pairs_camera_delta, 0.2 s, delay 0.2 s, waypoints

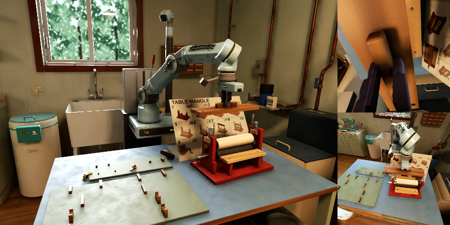R 221 -38 859, -1 97 24, -42 -23 88, 17. Base. Camera 454, 1 -97 -23

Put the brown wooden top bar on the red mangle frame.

position x=-1 y=-1 z=-1 rotation rx=-0.2 ry=+0.1 rz=+0.2 grip=-17 | base forward=+0 left=+23 turn_left=+0.0
